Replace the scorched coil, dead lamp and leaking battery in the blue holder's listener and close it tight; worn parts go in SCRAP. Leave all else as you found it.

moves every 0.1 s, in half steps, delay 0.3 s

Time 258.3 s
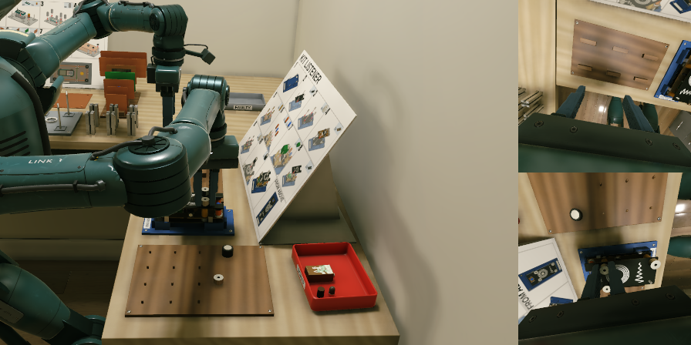C528 R485638473500600500402500480015e474584399 L460621533500600500508500400068e408578586

R498500498500622502500
R498500498500622502500
R498500498500622502500
R498500500500622502500
R498500500500620502500e496480500
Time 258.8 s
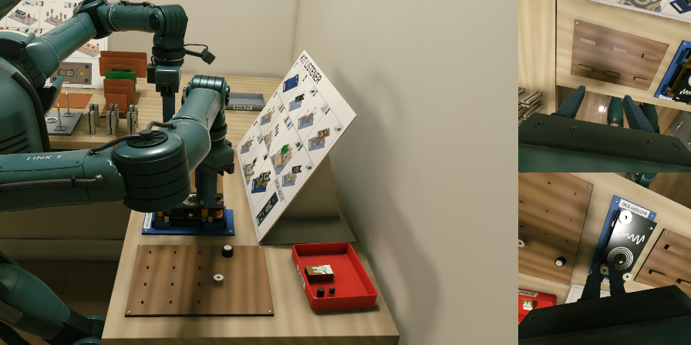C528 R485638473500600501449500586015e474581398 L460621533500600500508500400068e408578586

R498500500500622502500
R498500500500622502500
R498500500500618502500
R498500500500598500500
R498500500500562500510
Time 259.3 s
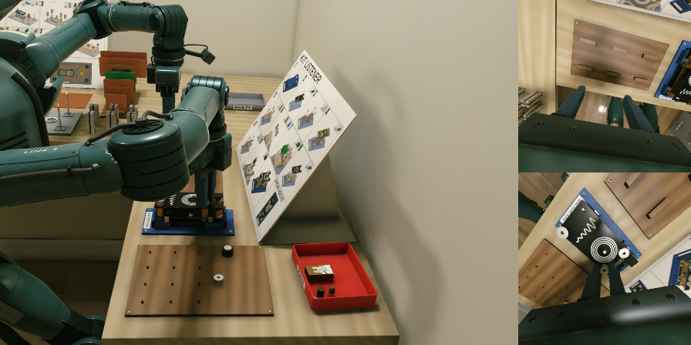C528 R485638473500600501545499589015e473578398 L460621533500600500508500400068e408579586

R498500500500488500506
R500500500500418500500
R502500500500384500500
R502500500500380500500
R500500500500378500500
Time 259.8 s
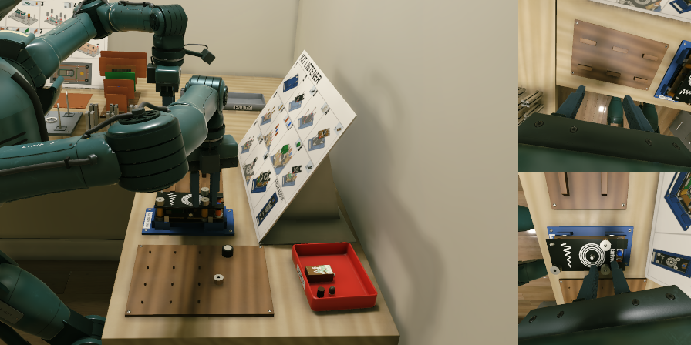C528 R485638473501600501593499537021e473575399 L460621533500600500508500400068e408579586

R500500500500378498500
R500500500500378498500
R500500500500378498500
R500500500500378500500
R500500500500378500500
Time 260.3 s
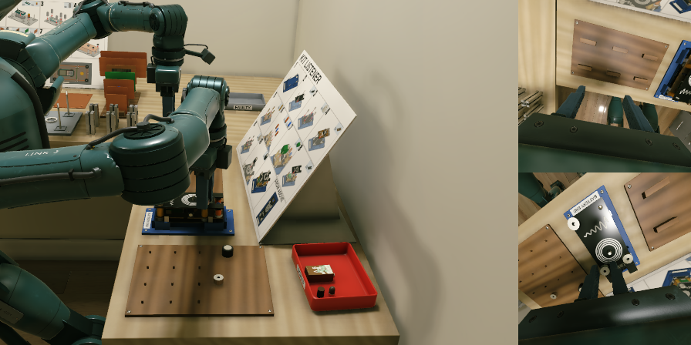C528 R485638473500600501511499599021e473580398 L460621533500600500508500400068e408579586

R500500500500378500500
R500500500500378500500
R500500500500380500500
R500500500500378498500
R500500500500378498500
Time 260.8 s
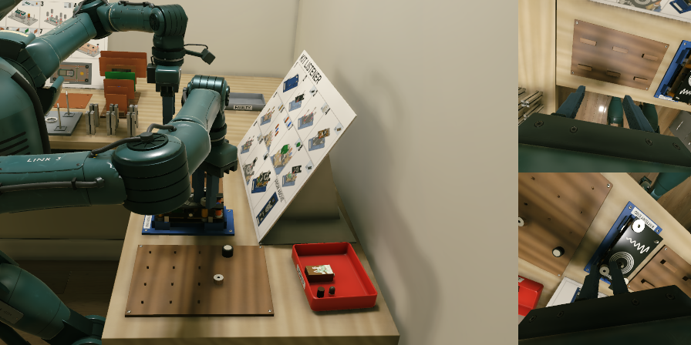C528 R485638473499600500421499562021e474583399 L460621533500600500508500400068e408579586

R500500498500378500500
R500500498500378500500e500500498
R500500500500378500500
R500500500500378500500
R500502500500378500500
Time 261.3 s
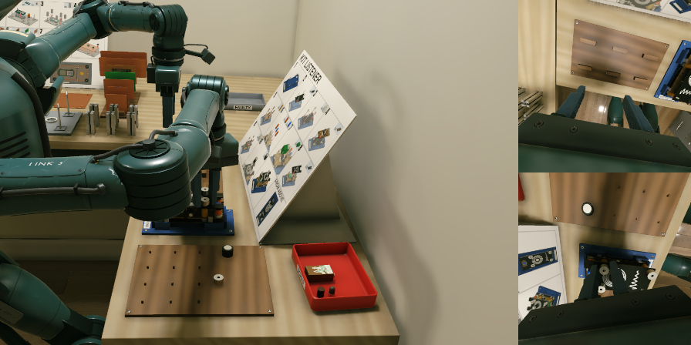C528 R485638473500600499415500447021e474585399 L460621533500600500508500400068e408579586

R500500500500378500500
R500500500500378500500
R500500500500378500500
R500500500500384500500
R500500500500404500500
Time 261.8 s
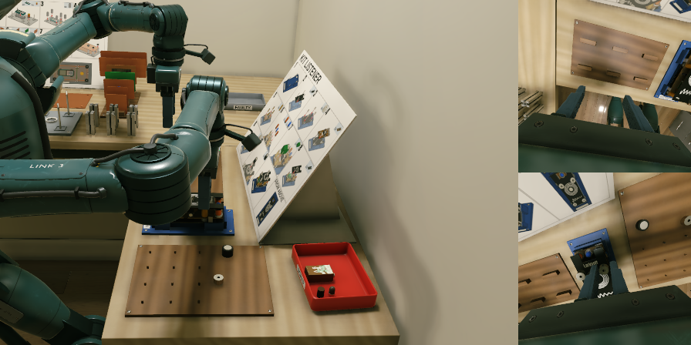C528 R485638473500600500510500401021e474586399 L460621533500600500508500400068e408578586

R500500500500430500500
R500500500500462500500
hold
hold
hold
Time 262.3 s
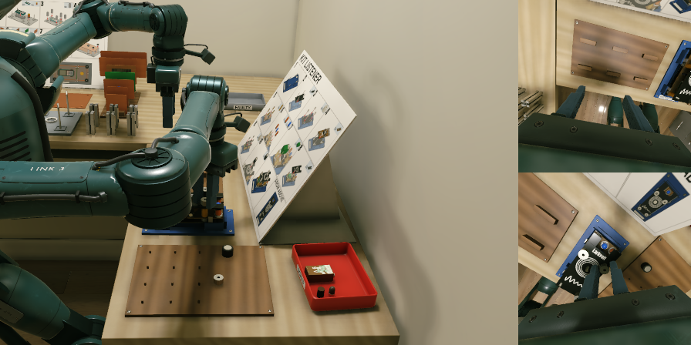C528 R485638473500600500586500449021e474588399 L460621533500600500508500400068e408578586

R500500500500550500490
R500500500500598500500
R500500500500620500500
R500500500500622500500
R500500500500622500500
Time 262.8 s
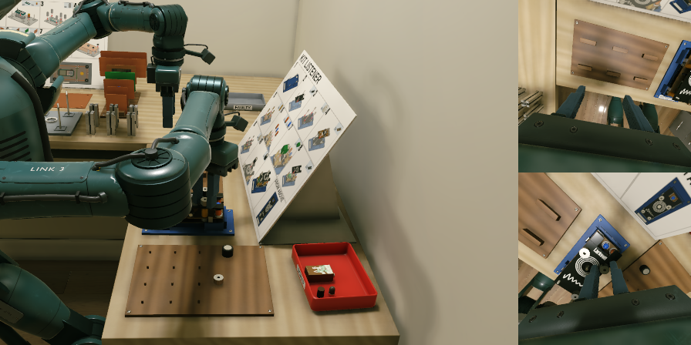C528 R485638473500600500582500443018e474587399 L460621533500600500508500400068e408578586

R500500500500622500496e500490502
R500500498500622502505
R500500498500622502500
R500500498500622502500
R500500498498622500500
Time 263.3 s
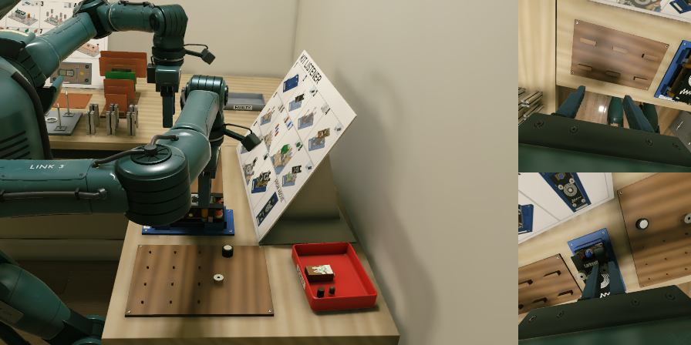C528 R485638473500600500486500401014e474586399 L460620533500600500508500400068e408578586

R500500498498622500500
R500500498500622502500
R500500498500622502500e498486500
R498500496498622502500
R498500498498622502500
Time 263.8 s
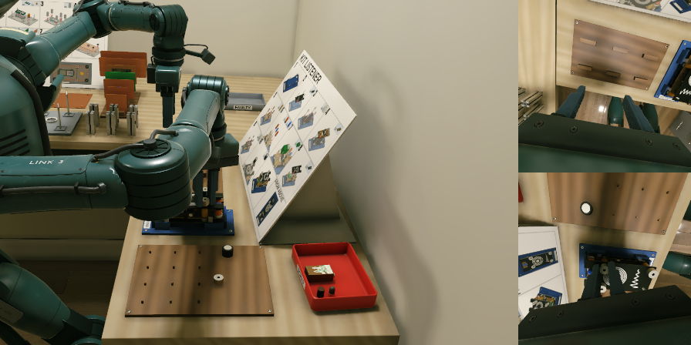C528 R485638473500600500405500470014e474585399 L460621533500600500508500400068e408578586

R498500498500622502500
R498500498500620500500
R498500498500622502500
R496500498500622502500
R496500498500620502500
